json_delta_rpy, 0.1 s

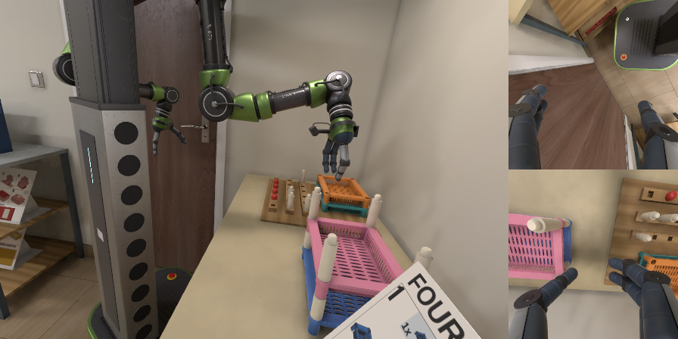R 258 -573 242, 5 -2 -100, 73 68 2, 44, tips 0 -31 145, 12 30 147, -12 30 146. L 207 207 164, 29 -3 -96, -95 9 -29, 126, tips 0 75 145, 12 -74 147, -12 -74 147. Base. Camera -393 -796 437, 75 59 -31, 64 -76 8

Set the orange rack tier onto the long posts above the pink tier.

{"right": {"position": {"x": 22.3, "y": 1.2, "z": -1.8}, "rotation": {"roll": -0.1, "pitch": -0.3, "yaw": -1.1}}}
